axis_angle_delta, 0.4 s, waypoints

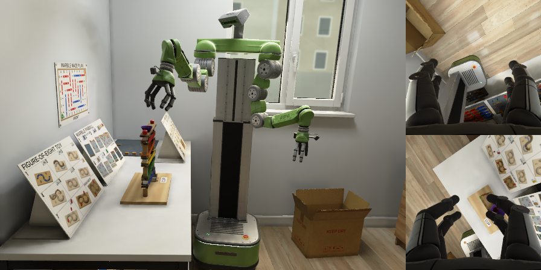R 753 -325 1190, 34 -14 -93, -40 -92 -1, 50, tips 18 -33 147, 18 33 147, -18 33 147, -18 -33 147. L 246 397 867, 0 0 -100, 91 -41 0, 126, tips 18 74 147, 18 -74 147, -18 -74 147, -18 74 147. Base. Camera 1960 -26 1350, -97 -9 -22, -10 99 4

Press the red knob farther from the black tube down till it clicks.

done
